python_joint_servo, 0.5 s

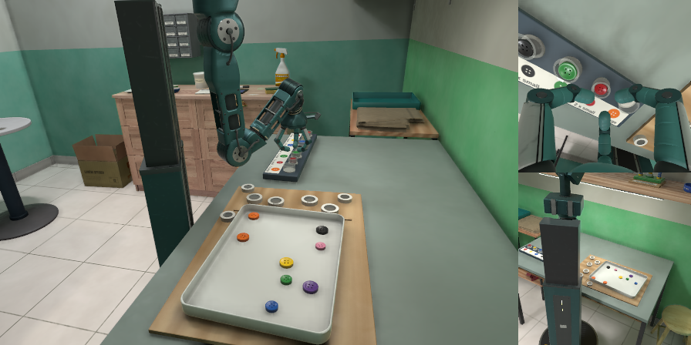R joints -18 -3 137 29 -102 147, 326 136 80, 0 0 -100, -42 -91 0, 33, tips 0 -25 136, 22 13 137, -21 12 136. Torso joints 749. Base. Camera 4 -976 509, 15 90 -41, 98 -18 -4
arm.servo_j([-0.318, -0.060, 2.400, 0.506, -1.788, 2.573])
arm.gripper.move(0.033)
arm.move_thumb(0.000, -0.025, 0.136)
arm.move_index(0.022, 0.013, 0.137)
arm.move_middle(-0.021, 0.012, 0.136)
torso.move(0.749)
base.move(0.000, 0.000, 0.000)

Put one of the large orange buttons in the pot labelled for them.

arm.servo_j([-0.315, -0.061, 2.400, 0.508, -1.788, 2.570])
arm.move_index(0.022, 0.012, 0.137)
arm.move_middle(-0.022, 0.012, 0.136)
base.move(-0.012, 0.001, -0.131)
